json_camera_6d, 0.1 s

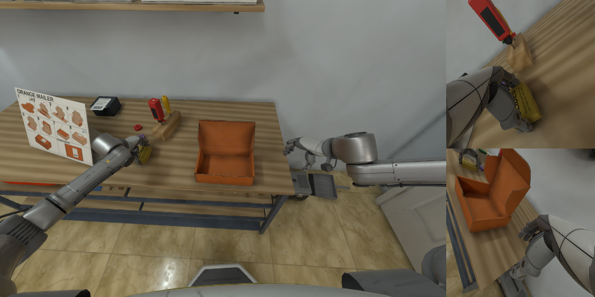R 285 47 679, -4 59 81, -52 -70 49, 74, tips 11 6 134, 25 96 136, 6 96 135, -11 97 131. L -401 28 868, 1 60 80, -9 80 -60, 83, tips 11 -1 134, 25 -100 136, 7 -100 135, -11 -101 131. Base. Head -3 50. Camera 1504, 0 -64 -77
{"right": {"position": [0.285, 0.047, 0.679], "rotation": [-0.855, 0.399, -0.330, -0.517, -0.704, 0.488], "gripper": 0.074, "thumb": [0.011, 0.006, 0.134], "index": [0.025, 0.096, 0.136], "middle": [0.006, 0.096, 0.135], "ring": [-0.011, 0.097, 0.131]}, "left": {"position": [-0.401, 0.028, 0.868], "rotation": [0.996, 0.066, -0.060, -0.089, 0.799, -0.595], "gripper": 0.083, "thumb": [0.011, -0.001, 0.134], "index": [0.025, -0.100, 0.136], "middle": [0.007, -0.100, 0.135], "ring": [-0.011, -0.101, 0.131]}, "base": [0.000, 0.000, 0.000], "head": [-0.051, 0.871]}

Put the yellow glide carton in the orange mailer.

{"right": {"position": [0.285, 0.047, 0.678], "rotation": [-0.855, 0.399, -0.330, -0.516, -0.704, 0.488], "gripper": 0.074, "thumb": [0.011, 0.006, 0.134], "index": [0.025, 0.096, 0.136], "middle": [0.006, 0.097, 0.135], "ring": [-0.011, 0.097, 0.131]}, "left": {"position": [-0.400, 0.009, 0.844], "rotation": [0.996, 0.066, -0.060, -0.089, 0.799, -0.595], "gripper": 0.068, "thumb": [0.012, -0.039, 0.131], "index": [0.024, -0.077, 0.135], "middle": [0.007, -0.089, 0.135], "ring": [-0.011, -0.095, 0.131]}, "base": [0.000, 0.000, 0.000], "head": [-0.053, 0.871]}
